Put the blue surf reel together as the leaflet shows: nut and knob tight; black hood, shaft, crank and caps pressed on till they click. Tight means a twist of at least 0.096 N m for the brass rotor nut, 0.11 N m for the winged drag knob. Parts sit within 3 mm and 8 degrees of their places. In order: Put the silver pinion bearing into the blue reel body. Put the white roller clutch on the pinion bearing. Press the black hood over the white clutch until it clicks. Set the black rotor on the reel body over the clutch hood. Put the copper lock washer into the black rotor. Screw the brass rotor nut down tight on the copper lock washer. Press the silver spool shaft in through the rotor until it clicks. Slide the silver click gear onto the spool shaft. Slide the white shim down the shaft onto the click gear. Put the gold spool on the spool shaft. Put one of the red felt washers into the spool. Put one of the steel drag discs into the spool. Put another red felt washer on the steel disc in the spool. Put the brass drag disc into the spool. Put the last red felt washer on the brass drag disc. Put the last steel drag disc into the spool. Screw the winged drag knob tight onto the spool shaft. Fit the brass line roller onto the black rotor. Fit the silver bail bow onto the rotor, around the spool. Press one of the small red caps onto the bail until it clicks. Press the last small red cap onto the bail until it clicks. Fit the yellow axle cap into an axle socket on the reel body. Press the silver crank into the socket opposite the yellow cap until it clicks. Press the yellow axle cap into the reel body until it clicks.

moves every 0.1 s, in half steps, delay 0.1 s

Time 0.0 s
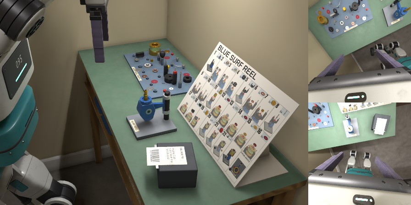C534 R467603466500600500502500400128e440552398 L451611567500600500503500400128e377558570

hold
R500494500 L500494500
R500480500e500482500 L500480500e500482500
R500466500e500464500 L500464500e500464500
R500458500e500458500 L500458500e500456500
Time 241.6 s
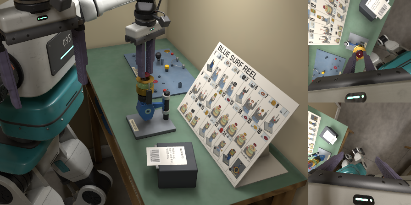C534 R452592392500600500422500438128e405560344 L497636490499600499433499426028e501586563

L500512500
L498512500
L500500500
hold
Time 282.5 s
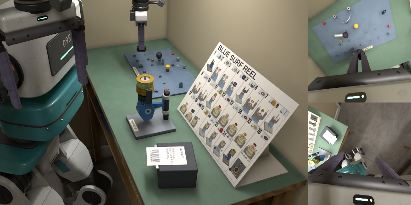C534 R452591392500600500422500438128e405560344 L492656581501600501500501400012e423601606

L507466401498522502500e569498507
L507466401498522500500
L505466401498524500500
L505466401496524503500
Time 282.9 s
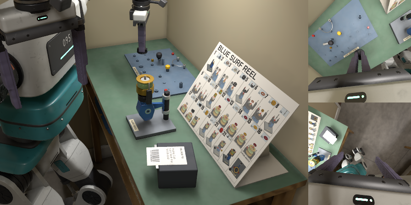C534 R452592392500600500422500438128e405560344 L493649562501600501485501401012e435600607

L507468399496522503500
L507468399498522500500
L505468401500524500500
L505470401498524500500e604474449
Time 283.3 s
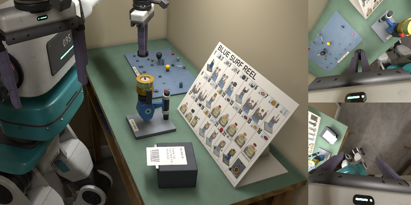C534 R452592392500600500422500438128e405560344 L494641537500600501465501406012e465595599

L507472399498522500500e600466438
L507472399498522500500
L507474399498524500500
L505478401498522500500
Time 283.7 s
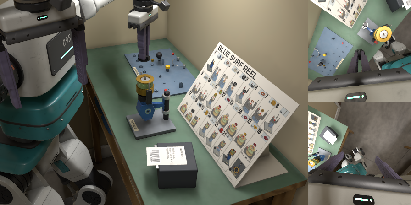C534 R452591392500600500422500438128e405560344 L495635517500600501451501413012e482590587

L506482405498520498500
L504490418498518498500
L504498434498516500500e530478443
L501508455498512500500e514478467
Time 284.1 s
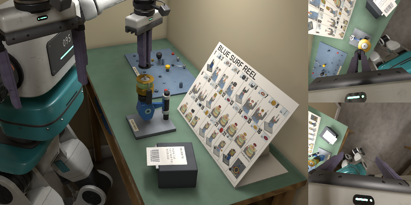C534 R452592392500600500422500438128e405560344 L496631495500600501436500423012e499583565

L501512475498506498500e505488485
L502508489e501496496
L500504498500502500500
hold
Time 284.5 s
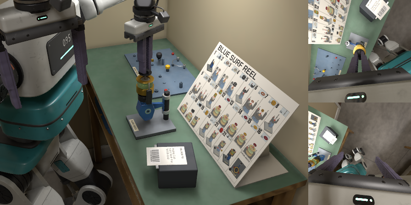C534 R452592392500600500422500438128e405560344 L497633490500600500433500426012e500581563

hold
hold
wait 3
L502504502
L502508502
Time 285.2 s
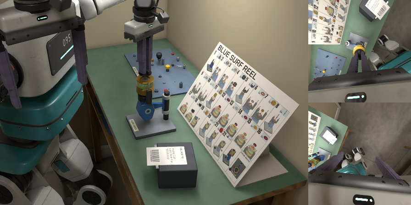C534 R452592392500600500422500438128e405560344 L497633490500600500433500426012e500581563

L500510502
L500510500
L500510500
L500512500
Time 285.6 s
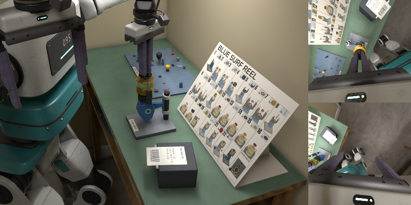C534 R451592392500600500422500438128e405560344 L497635490500600500433500426012e500583564

L500512500
L500508500
hold
hold
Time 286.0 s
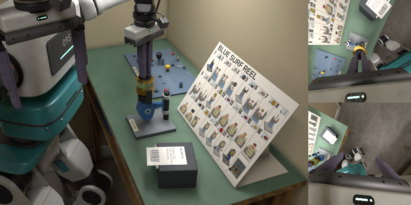C534 R451592392500600500422500438128e405560344 L497637490500600500433500426012e500584564

hold
L502502500500540500500
L502502500500584500500
L502502500500598500500
L502502500500598500500e504512497
